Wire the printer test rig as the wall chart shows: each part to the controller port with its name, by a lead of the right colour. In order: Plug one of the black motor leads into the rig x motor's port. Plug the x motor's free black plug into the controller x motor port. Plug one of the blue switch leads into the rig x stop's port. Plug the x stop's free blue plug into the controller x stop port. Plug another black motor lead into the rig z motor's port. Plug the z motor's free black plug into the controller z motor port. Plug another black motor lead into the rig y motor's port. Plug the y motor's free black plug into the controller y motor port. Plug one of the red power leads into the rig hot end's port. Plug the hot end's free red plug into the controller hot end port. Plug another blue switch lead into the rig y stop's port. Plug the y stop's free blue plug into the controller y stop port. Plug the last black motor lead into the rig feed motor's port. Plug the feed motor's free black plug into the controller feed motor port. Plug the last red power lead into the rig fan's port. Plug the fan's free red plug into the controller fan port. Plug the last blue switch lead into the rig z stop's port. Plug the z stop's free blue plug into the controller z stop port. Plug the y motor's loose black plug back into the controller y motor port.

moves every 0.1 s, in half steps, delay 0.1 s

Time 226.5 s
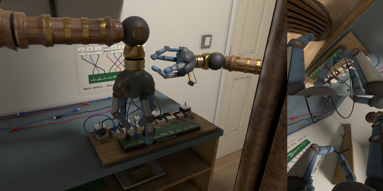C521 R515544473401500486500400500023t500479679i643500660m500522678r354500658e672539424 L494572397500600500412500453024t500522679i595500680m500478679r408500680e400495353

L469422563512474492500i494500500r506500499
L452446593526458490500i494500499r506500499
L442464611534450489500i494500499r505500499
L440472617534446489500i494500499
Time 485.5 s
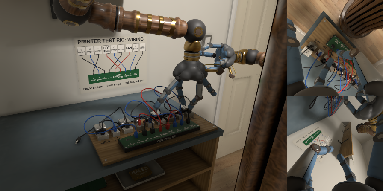C521 R571544501401500486500400500023t500479679i646500657m500522678r354500657e682535414 L547578441500600499545500411023t500521679i646500657m500478679r354500657e447489417

Li488500510r518500513
Li484500513r518500513
Li483500513r518500512
Li492500506r519500510
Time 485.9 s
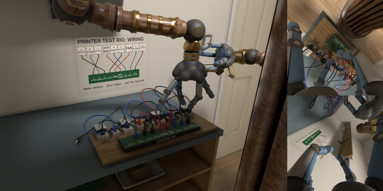C521 R571543501401500486500400500023t500479679i646500657m500522678r354500657e682535414 L546578441500600499545500411025t500522679i631500670m500478679r372500670e447489417

Lr517500508
Lr515500506
Li501500499r512500504
Lr509500502
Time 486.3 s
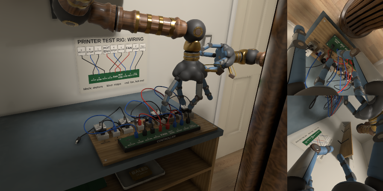C521 R571543501401500486500400500023t500479679i646500657m500522678r354500657e682535414 L546578441500600499545500411025t500522679i627500672m500478679r391500679e447489417

Li501500499r508500501
Li505500497r507500501
Lr507500501
Li507500495r501500499
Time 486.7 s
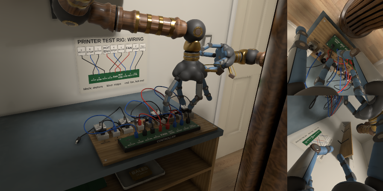C521 R571543501401500486500400500023t500479679i646500657m500522678r354500657e682535414 L546578441500600499545500411025t500522679i627500673m500478679r401500680e447489417

Li503500498r507500500
Li499500500r507500500
Li502500499r508500500
Lr508500500
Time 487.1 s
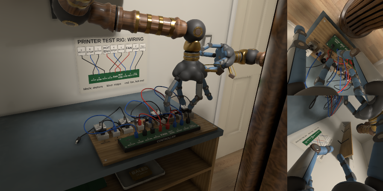C521 R571543501401500486500400500023t500479679i646500657m500522678r354500657e682535414 L546578441500600499545500411025t500522679i625500673m500478679r407500680e447489417

Lr507500499
Li502500498r507500499
hold
Li502500499
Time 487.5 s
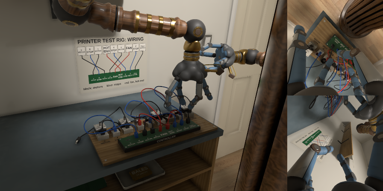C521 R571543501401500486500400500023t500479679i646500657m500522678r354500657e682535414 L546578441500600499545500411025t500522679i624500674m500478679r417500679e447489417

Li506500496
Li506500496
Li503500498
Li503500498
Li507500495
Li505500497
Li503500498
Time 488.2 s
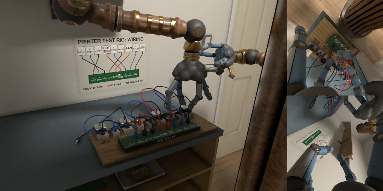C521 R571543501401500486500400500023t500479679i646500657m500522678r354500657e682535414 L546578441500600499545500411025t500522679i627500672m500478679r417500679e447489417

hold
hold
hold
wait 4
L494474496500502500500t500497500i520500484m500503500r465500495
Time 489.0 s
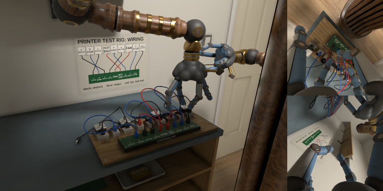C521 R571544501401500486500400500023t500479679i646500657m500522678r354500657e682535414 L546578441500600499545500411025t500522679i626500673m500478679r417500679e447489417

L488448492500506500500t500493497i519500486m500511495r439500481
L470426485500516500500t500498500i518500486m500503500r443500478e470452495
L448416479500530500500t500493496i508500493m500511494r471500484e446438483
L414432474500552500500t500487492i499500501m500519488r499500499e421436461
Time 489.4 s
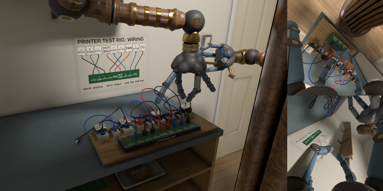C521 R571544501401500486500400500023t500479679i646500657m500522678r354500657e682535414 L543568440500600500540500408013t500517677i642500661m500484677r364500665e443483416

L390458472498570500500t500502502i502500498m500496502r497500497e407442440
L383474470498574500500i504500496e405442428
L385478470498574500500t500508505i504500496
L388484472498572502500t500503501i504500496
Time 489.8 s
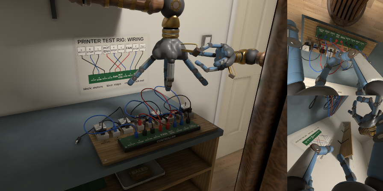C521 R571544501401500486500400500023t500479679i646500657m500522678r354500657e682535414 L518557434500600500486500401014t500518679i643500660m500484678r355500659e418467399

L394490474500570502500i503500497e431454419
L398498474500570502500e439456419
L400506472498570502500e447466419
L404512472498570500500i503500497e453466419
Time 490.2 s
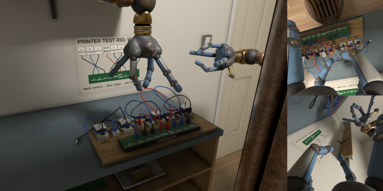C521 R571544501401500486500400500023t500479679i646500657m500522678r354500657e682535414 L498555429500600500441500419019t500519679i642500661m500481679r354500657e407459384

L406514474500568500500
L408516474500568502500
L408516474500566502500i503500497
L410514474500566500500e479456434
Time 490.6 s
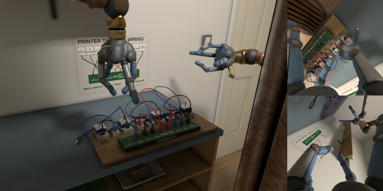C521 R571544501401500486500400500023t500479679i646500657m500522678r354500657e681535414 L477559423500600500408500461019t500519679i641500662m500481679r354500657e398453366

L410514474500568500500i503500497e487440444
L410518476500568502500i503500497e487458444
L412526480502568502500i503500497e491482450
L420540489500568500500e493498466
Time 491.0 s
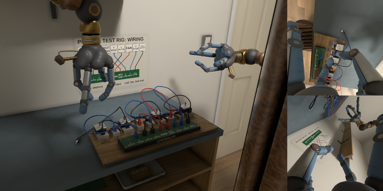C521 R571543501401500486500400500023t500479679i646500657m500522678r354500657e681535414 L457563418500600500401500513019t500519679i639500664m500481679r354500657e394443352

L436568507500568500500e498524502
L454588521502564500500
L472578523502548502500
L486552516500530502500i506500495
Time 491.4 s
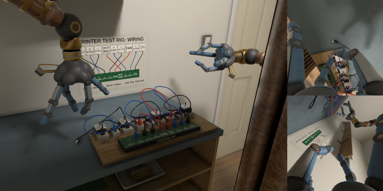C521 R571543501401500487499400500023t500479679i646500657m500522678r354500657e682535414 L442577419501600500420501560019t500519679i637500665m500481679r354500657e393447349

L496522506500514502500
L500504500502504502500
Li505500496
Li505500496
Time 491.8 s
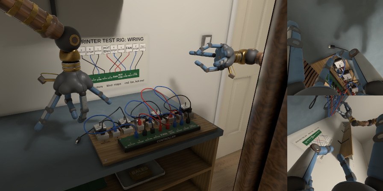C521 R571543501401500486500400500023t500479679i646500657m500522678r354500657e682535414 L440584422500600500430500571019t500519679i639500663m500481679r354500657e393451352

Li505500496
Li504500496
hold
hold
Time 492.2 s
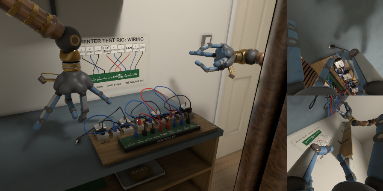C521 R571543501401500486500400500023t500479679i646500657m500522678r354500657e682535414 L440584422500600500430500571019t500519679i644500659m500481679r354500657e393452352

L502498496
L502498498
hold
hold
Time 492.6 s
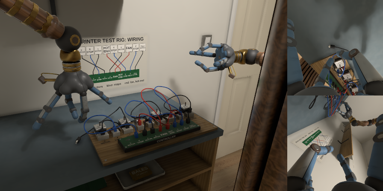C521 R571543501401500486500400500023t500479679i646500657m500522678r354500657e682535414 L440584422500600500430499571019t500519679i646500658m500481679r354500657e393452352

L500514496500480500500t500501500m500499500
L498532492500458500500t500504500m500496500
L496544490500444500500e498552492
L496548490502436500500e498554488
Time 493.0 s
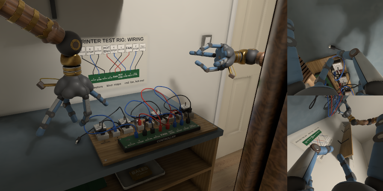C521 R571543501401500486500400500023t500479679i646500657m500522678r354500657e682535414 L440590421500600500413500549025t500522679i646500658m500478679r354500657e393459351

L496544490502442500500m500499500
L496538492500452500500
L500536496500474500500
L502538496
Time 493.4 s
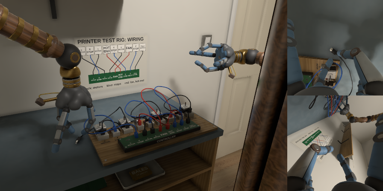C521 R571543501401500486500400500023t500479679i646500657m500522678r354500657e681535414 L439598420500600500401500516026t500523679i646500658m500477679r354500657e393468348

L500530498
L500520498500500502500
L500512498
L502508498
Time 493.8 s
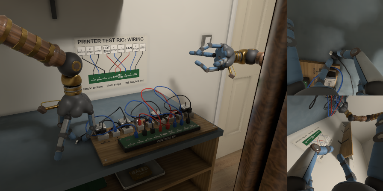C521 R571543501401500486500400500023t500479679i646500657m500522678r354500657e681535414 L439605420499600500401499515026t500523679i646500658m500477679r354500657e394474349

hold
hold
Lt500498500m500502500
L500500498t500495500m500504500
L498502498
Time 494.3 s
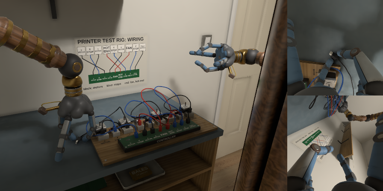C521 R571543501401500486500400500023t500479679i646500657m500522678r354500657e681535414 L440605420499600500401499516024t500522679i646500658m500478679r354500657e394474349

Lt500495500m500504500
Lt500495500m500504500
Lm500504500
Lt500495500m500504500
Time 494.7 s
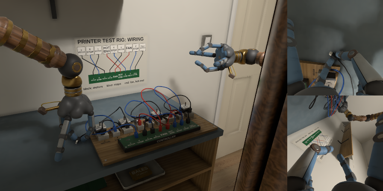C521 R571543501401500486500400500023t500479679i646500657m500522678r354500657e681535414 L439605420499600500401499516012t500515679i646500658m500483679r354500657e394474349

Lt500495500m500505500
Lt500498499m500502499
Lt500494496i497500503m500509495r503500503
Lt500489494i493500506m500515492r508500506
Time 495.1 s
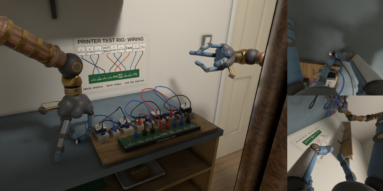C521 R571543501401500486500400500023t500479679i646500657m500522678r354500657e681535414 L439605420499600500401499516008t500513679i645500658m500485679r354500658e394474349

Lt500488494i492500506m500517491
Li492500506r508500506
Li492500506r508500506
Li492500505r508500505
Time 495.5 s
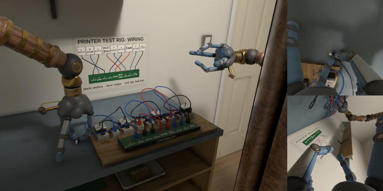C521 R571543501401500486500400500023t500479679i646500657m500522678r354500657e681535414 L439605420499600500401499516007t500512679i637500665m500486679r363500664e394474349

Li492500505r508500505
Li492500505r508500505
L502500498t500487492i492500505m500518489r508500505
L500490498500498498500t500482489i492500505m500525484r508500504
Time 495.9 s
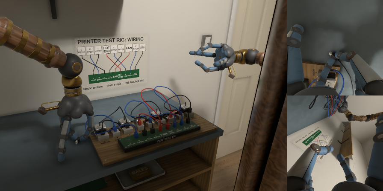C521 R571543501401500486500400500023t500479679i646500657m500522678r354500657e681535414 L439605420499600500401499516006t500512679i626500672m500486679r374500672e394474349

L494474502502494498500t500481488i491500504m500526483r509500504
L484440512502482498500i493500503r507500503
L480410526500468498500i495500502
L481392540500452498500e494446498
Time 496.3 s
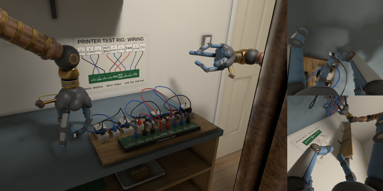C521 R571543501401500486500400500023t500479679i646500657m500522678r354500657e681535414 L436593423500600501400500502006t500512679i617500676m500487678r383500676e392468346

L489384550500440498500e498444510
L497380556500430500500e502448520
R496498496e498500502 L509384558500424500500e505456530
R470498481e492504500 L521398554500422500500e509464538
